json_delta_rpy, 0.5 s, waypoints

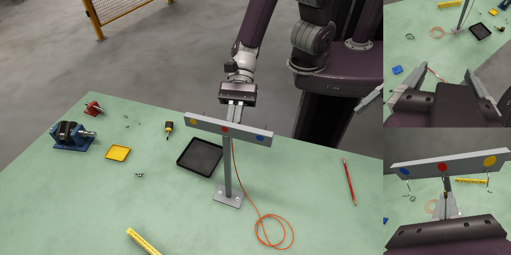R 443 -410 279, 87 -8 -49, -9 -100 0, 5. L 333 -43 227, 38 -64 -67, -86 -51 0, 94. Camera 874 -365 752, -65 -23 -72, -20 97 -13

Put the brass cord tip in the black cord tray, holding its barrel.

{"right": {"position": {"x": -3.1, "y": 1.9, "z": 2.4}, "rotation": {"roll": 1.6, "pitch": 5.5, "yaw": 0.1}, "grip": 0.00}, "left": {"position": {"x": 0.4, "y": 0.4, "z": -0.1}}}
